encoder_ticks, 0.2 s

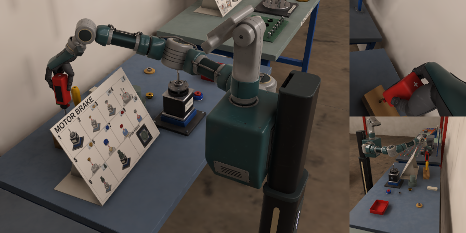R joints 93 17 -69 53 80 -70 1, 733 -8 1003, 0 4 -100, 82 57 2, 32, tips 31 22 124, 21 72 126, 5 66 124, -10 43 56, -22 42 51. Torso joints 579. Base. Camera -279 973 1803, 40 -71 -57, -88 -48 -2
3101,2236,1259,2651,2956,1251,2058,32,31,22,124,21,72,126,5,66,124,-10,43,56,-22,42,51,579,0,0,2048

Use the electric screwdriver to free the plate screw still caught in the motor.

3109,2232,1263,2644,2957,1245,2055,17,26,64,106,21,47,118,5,49,117,-10,43,56,-21,41,51,579,0,0,2048
